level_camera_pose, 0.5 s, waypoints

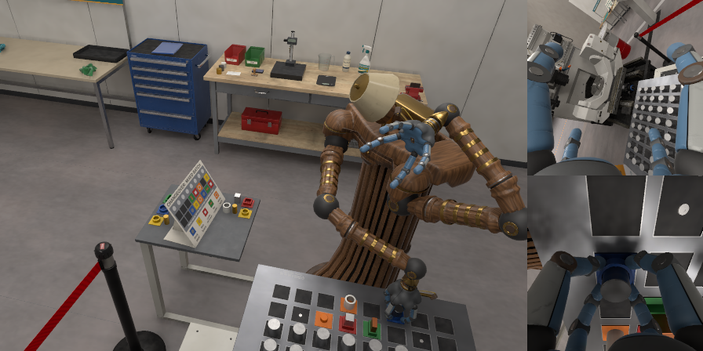R 609 1422 938, 0 100 0, -84 0 -54, 50, tips 0 -34 180, 35 0 180, -1 35 180, -34 0 179. L 427 691 1013, -78 28 -56, -52 22 83, 195, tips 0 110 179, 110 0 179, 0 -110 179, -110 0 179. Base. Camera 2346, 2 61 79, 100 -3 0
R652855484500600500416500446050t500500500i500500500m500500500r500500500 L607673503422528444448522583195t500500500i500500500m500500500r500500500 B500500500

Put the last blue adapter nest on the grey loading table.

R652845485500600500416500446033t500519490i470500482m501471484r526500485
